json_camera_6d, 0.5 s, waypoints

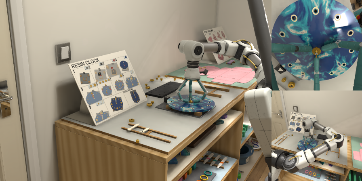R 280 78 1619, 0 95 30, -9 30 -95, 29, tips 0 -20 167, 18 10 167, -19 10 167. Base. Camera 1418, 0 -95 -30
{"arm": {"position": [0.280, 0.078, 1.619], "rotation": [0.996, 0.031, -0.087, -0.092, 0.302, -0.949], "gripper": 0.029, "thumb": [0.000, -0.020, 0.167], "index": [0.018, 0.010, 0.167], "middle": [-0.019, 0.010, 0.167]}, "base": [0.000, 0.000, 0.000]}

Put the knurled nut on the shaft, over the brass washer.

{"arm": {"position": [0.280, 0.001, 1.594], "rotation": [0.996, 0.031, -0.087, -0.092, 0.302, -0.949], "gripper": 0.029, "thumb": [0.000, -0.020, 0.168], "index": [0.018, 0.010, 0.168], "middle": [-0.019, 0.010, 0.168]}, "base": [0.000, 0.000, 0.000]}
